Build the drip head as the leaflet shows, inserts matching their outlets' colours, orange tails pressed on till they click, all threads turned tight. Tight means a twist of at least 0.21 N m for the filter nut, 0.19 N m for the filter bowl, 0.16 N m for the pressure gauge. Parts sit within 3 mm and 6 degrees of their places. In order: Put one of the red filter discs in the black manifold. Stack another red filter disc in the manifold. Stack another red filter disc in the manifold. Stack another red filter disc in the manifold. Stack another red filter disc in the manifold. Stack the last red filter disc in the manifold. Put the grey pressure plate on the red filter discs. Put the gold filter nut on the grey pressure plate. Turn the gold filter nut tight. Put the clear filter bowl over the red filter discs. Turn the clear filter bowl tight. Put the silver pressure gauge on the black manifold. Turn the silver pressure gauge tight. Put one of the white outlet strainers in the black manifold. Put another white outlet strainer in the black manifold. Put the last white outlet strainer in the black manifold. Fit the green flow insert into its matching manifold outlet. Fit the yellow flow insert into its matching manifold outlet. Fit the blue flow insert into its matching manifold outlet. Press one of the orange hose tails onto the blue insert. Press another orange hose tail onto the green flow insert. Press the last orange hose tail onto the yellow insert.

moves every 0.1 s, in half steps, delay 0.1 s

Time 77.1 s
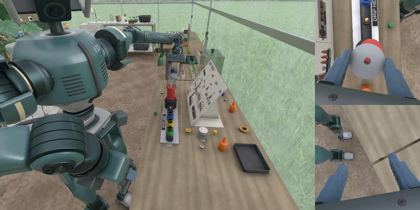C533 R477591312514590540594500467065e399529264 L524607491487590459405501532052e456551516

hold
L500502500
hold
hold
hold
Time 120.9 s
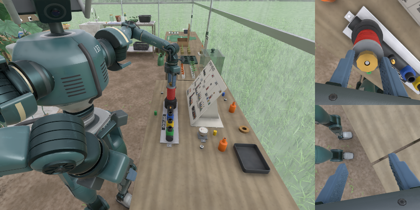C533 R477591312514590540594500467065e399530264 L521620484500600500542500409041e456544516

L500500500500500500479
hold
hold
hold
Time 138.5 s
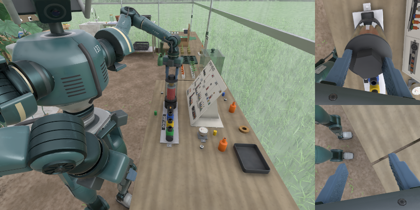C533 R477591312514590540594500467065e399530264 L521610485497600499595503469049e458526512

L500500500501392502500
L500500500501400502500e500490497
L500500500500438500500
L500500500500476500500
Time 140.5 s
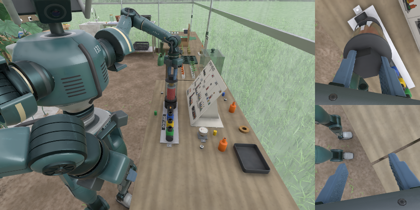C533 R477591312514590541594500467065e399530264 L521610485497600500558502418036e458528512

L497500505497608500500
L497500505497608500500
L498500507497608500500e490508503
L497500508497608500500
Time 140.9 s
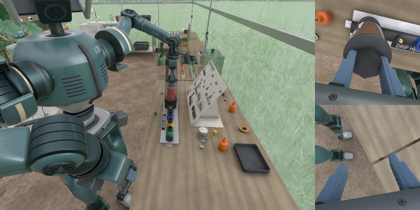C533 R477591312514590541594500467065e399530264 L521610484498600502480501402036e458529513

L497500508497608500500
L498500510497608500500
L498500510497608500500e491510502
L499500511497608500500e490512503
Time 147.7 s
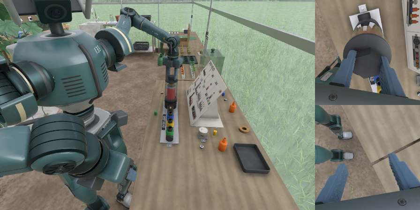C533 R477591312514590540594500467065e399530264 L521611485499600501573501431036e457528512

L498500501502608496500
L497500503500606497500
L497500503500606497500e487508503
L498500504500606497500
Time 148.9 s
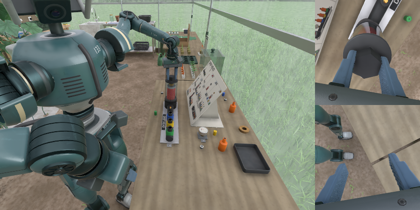C533 R477591312514590541594500467065e399530264 L521611484500600500400500503036e455532514

L501502510499608496500e488508502
L502502509499608496500e491510502
L502502509499606496500e493508501
L502502509497606497500e493506501
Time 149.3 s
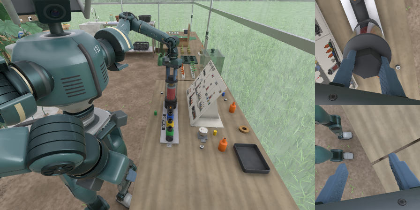C533 R477591312514590541594500467065e399530264 L520611484500600499433500574036e455533514

L504502507497608497500e496506501
L504502507497600497500e496506501
L502502506497562497500e497506500
L504500505
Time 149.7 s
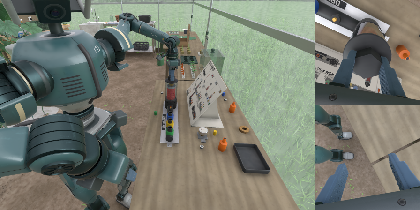C533 R477591312514590541594500467065e399530264 L520611484499600499494500600036e455534514

hold
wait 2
L503500503499500498513
hold
hold
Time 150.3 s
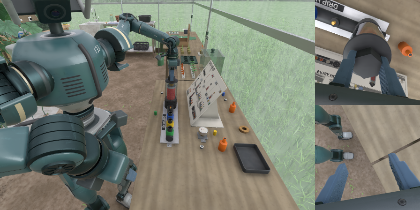C533 R477591312514590540594500467065e399530264 L521611485499600500496500600043e455534514

hold
L502500499499492498500
L500500500499454498500
L500500500500414500500
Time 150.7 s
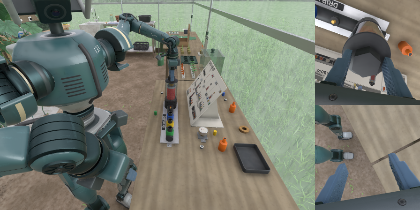C533 R477591312514590540594500467065e399530264 L521611485500600499490501599049e454534514

L500500500501396502500e504496499
L500502500500394503500
L500500500500392500500
L500500500500392500500e502496499
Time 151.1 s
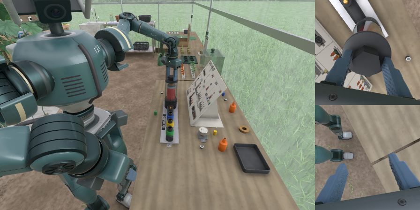C533 R477591312514590540594500467065e399530264 L521611485500600500430500572049e455533514

L500500500500392500500
L500500500500392500500
L500500500500392500500e500498500
L500500500501392502500
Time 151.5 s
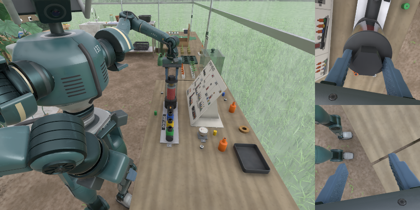C533 R477591312514590540594500467065e399530264 L521611485500600500400500499049e455531513

L500500500501394502500
L500500500500394500500
L500500500500392500500e500498500
L498500501500394500500
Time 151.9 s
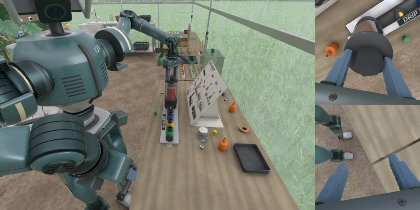C533 R477591312514590540594500467065e399530264 L521611485499600501431500427049e456530513

L500500500500392500500
L500500500501392502500e506494498
L499500498500392503500
L499500498500392500500
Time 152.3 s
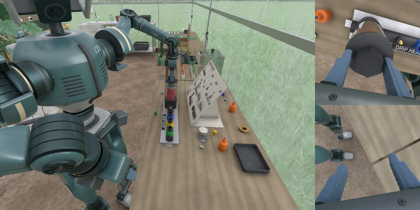C533 R477591312514590540594500467065e399530264 L521611485498600500515501401049e457529513

L500500500500392500500e499496498
L500500500500394500500
L500500500501394502500
L500498500501392502500e503492497
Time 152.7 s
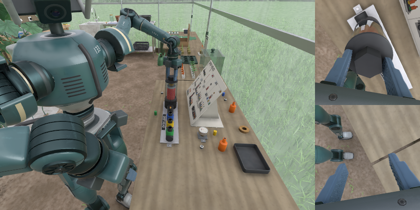C533 R477591312514590540594500467065e399530264 L520611485498600499581501442049e457527512

L502500499500392500500
L501500502500392500500
L500500500500394500500e500492497
L502500499500400500500
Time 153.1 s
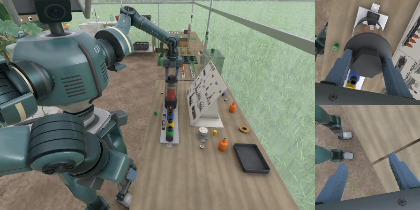C533 R477591312514590540594500467065e399530264 L521611485499600499598502519049e457525511

L500500500500436500500
hold
hold
L502500499498500501480
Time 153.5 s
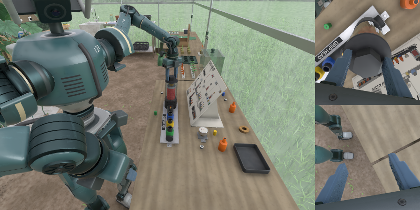C533 R477591312514590540594500467065e399530264 L521611485499600498584501554049e457524511

hold
L500500500
hold
L501500502502508499500
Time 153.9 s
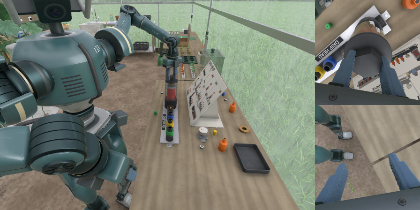C533 R477591312514590540594500467065e399530264 L521611485499600498584503554036e458524511

L501500502502546499500
L500500500502586499490e498512504
L498500501500604497500
L498500501499608498500
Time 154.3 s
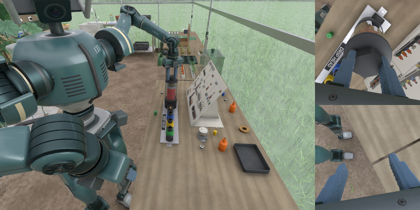C533 R477591312514590540594500467065e399530264 L521611485498600498597502524036e458525512

L498500501499608498500
L498500501499606498500e495512504
L498500501499608498500
L498500501499608498500
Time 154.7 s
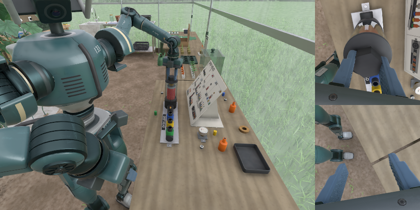C533 R477591312514590541594500467065e399530264 L521611485497600500585502447036e458527512

L498500501497608497500e494510502
L497500503497606497500
L497500503497608497500
L497500503497606500500
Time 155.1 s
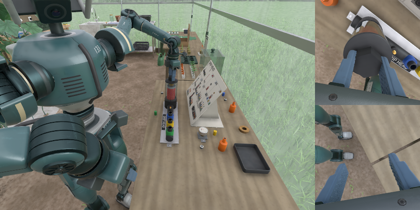C533 R477591312514590541594500467065e399530264 L521611484498600501510501401036e458529513

L497500503497606500500e490508503
L498500504497608500500
L498500504497608500500
L498500504497606500500e491508502
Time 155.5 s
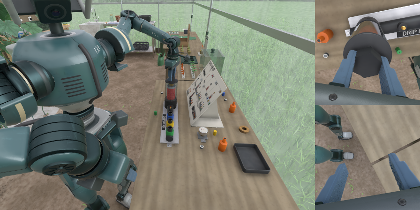C533 R477591312514590541594500467065e399530264 L521611484499600502435501424036e457530513

L498502504497608500500
L498502504497606500500
L498502504497606500500e491506502
L500502506497608500500
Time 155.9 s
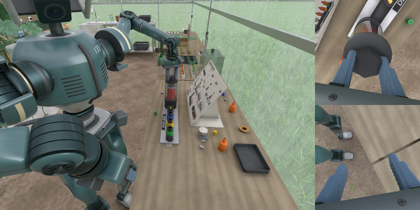C533 R477591312514590541594500467065e399530264 L521612484500600502400501493036e456532514

L500502506497608500500
L500502506497606500500e493506501
L500502506498606501500
L501502504498606501500e497510503
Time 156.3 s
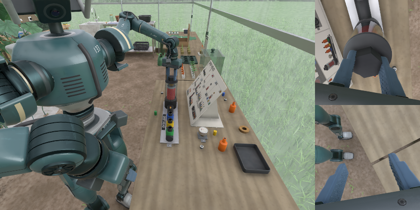C533 R477591312514590541594500467065e399530264 L521612484501600501420501560036e455532514

L501502504498608501500
L500502503498600501500
L500502503498562501500
L500500503498524501500
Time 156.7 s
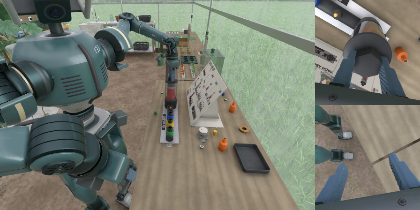C533 R477591312514590541594500467065e399530264 L521612484501600499485501599036e454534514

hold
hold
L500500500500500500500
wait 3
L500500500500500500516
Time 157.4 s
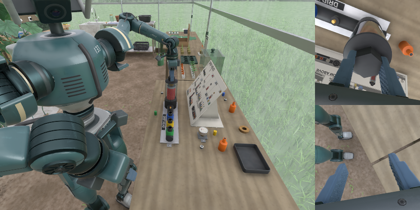C533 R477591312514590540594500467065e399530264 L521612484501600499495501600036e454533514

hold
hold
hold
hold
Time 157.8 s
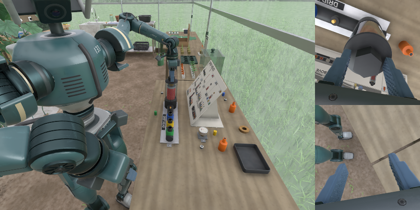C533 R477591312514590540594500467065e399530264 L521612484501600499495501600052e454533514

L498482501498500501500
L501462502
L508456488
L517462470500498500518
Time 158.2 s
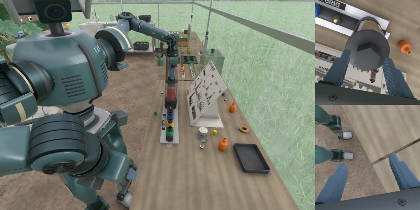C533 R477591312514590540594500467065e399530264 L521605484501600499495501600052e454533514

L531472444501486502500
L545482420500472503500
L553500408498462501500e601538493
L554516406500458500500
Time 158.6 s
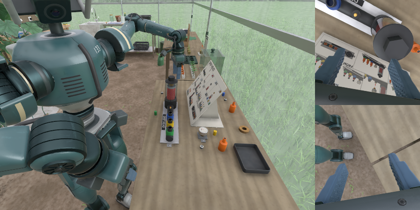C533 R477591312514590540594500467065e399530264 L530602468500600499477501597070e470537513

L554534409500458500500
L552552413500458500500
L549566419499458498500
L546572424499458498500
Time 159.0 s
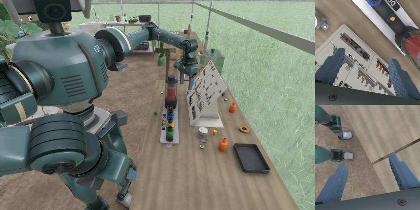C533 R477591312514590540594500467065e399530264 L541612449500600499448501586070e492548506

L545576423500456500500
L546576424500456500500
L546576424499458498500
L544574426499458498500
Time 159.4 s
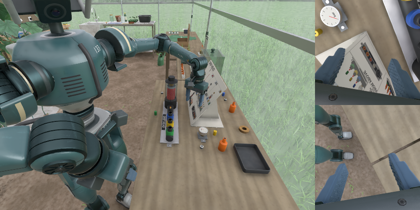C533 R477591312514590540594500467065e399530264 L550629432500600499424501565070e507562494

L543574427500458500500
L541572428500460500500
L534560442499466498500
L526546460499474498500
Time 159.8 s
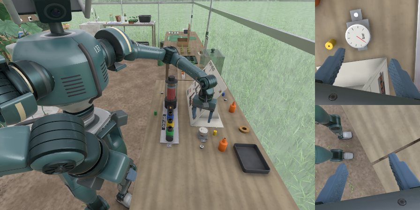C533 R477591312514590540594500467065e399530264 L558644417500600499408500540070e516574478

L516526479502484499500
hold
hold
hold
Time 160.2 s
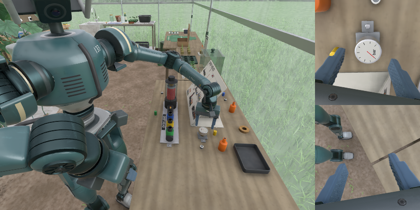C533 R477591312514590540594500467065e399530264 L560647414500600500406500533070e518576474

hold
L500500500
L499508498
L499526498
L499542498500500500491
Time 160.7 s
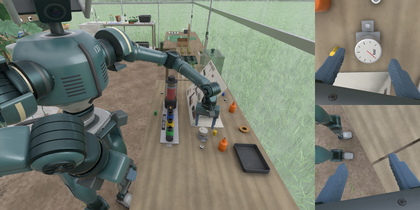C533 R477591312514590540594500467065e399530264 L560647414500600500406500534070e518576474

L499546498
L499538498
L499520498
hold
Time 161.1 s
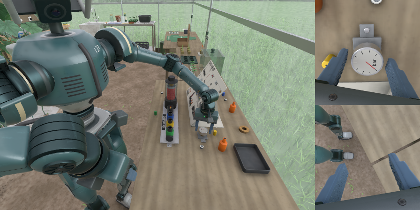C533 R477591312514590540594500467065e399530264 L560657413500600500406500534061e517580472

hold
L500498500500500500481
hold
hold
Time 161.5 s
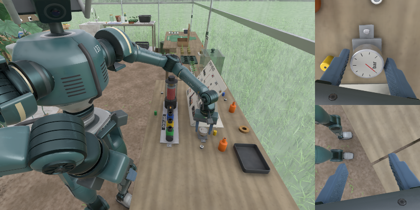C533 R477591312514590540594500467065e399530264 L560657413500600500406500534048e517580472

hold
hold
L500500500500500500493
L500500500500500500504
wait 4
L497478503
L492456509
L475440532
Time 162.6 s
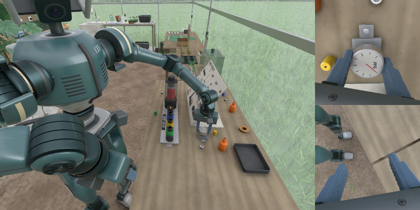C533 R477591312514590540594500467065e399530264 L560655413500600499406501534047e517579473

L455432552500498500500
L441434569
L433442575501498502500
L428456582501496502500
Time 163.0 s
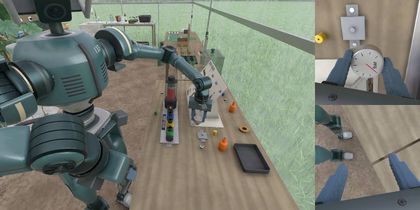C533 R477591312514590541594500467065e399530264 L549640426501600500405501533047e509567491

L425470588
L423478589
L423484589500498500500
L426486589500496500500e416418543
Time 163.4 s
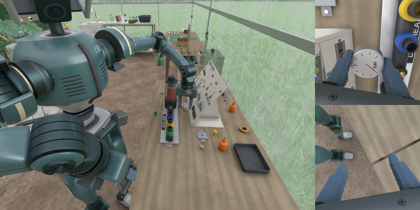C533 R477591312514590541594500467065e399530264 L534634445501600500405501531047e492549506

L429486587
L443488569500498503500
L459492551
L480496525
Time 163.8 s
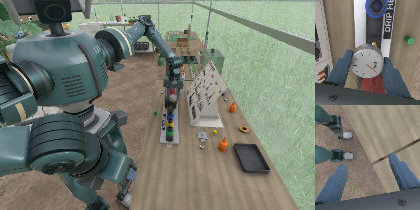C533 R477591312514590540594500467065e399530264 L520631462500600500404500529047e477535511

hold
hold
L500500500
L500502497
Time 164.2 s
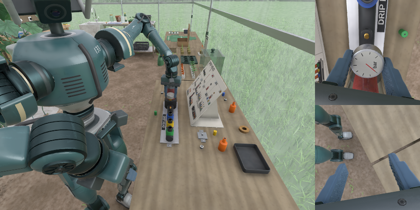C533 R477591312514590540594500467065e399530264 L518631464500600500404500529047e476534511

L501518486
L502534477
L502540477500500497500
L501536486
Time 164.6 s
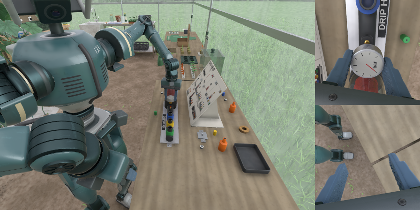C533 R477591312514590540594500467065e399530264 L518637460500600500404500529047e481539510

L499528493
L500522497
L502512499
hold
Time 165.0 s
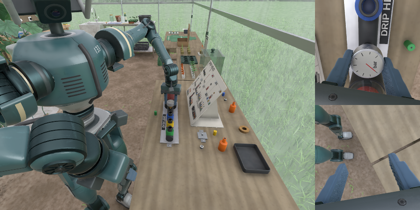C533 R477591312514590540594500467065e399530264 L518641459501600500404501529047e484541509

hold
L500500500500516500500
L500500500500548500500
L500502500500570500500
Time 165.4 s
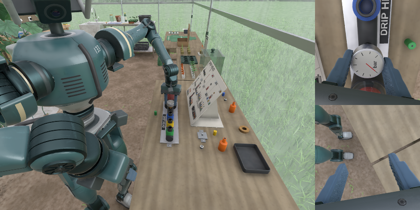C533 R477591312514590540594500467065e399530264 L518641459501600500410501544047e484541509

L500502500501578502500
L502502499503560500500
L502502499500528500500
hold
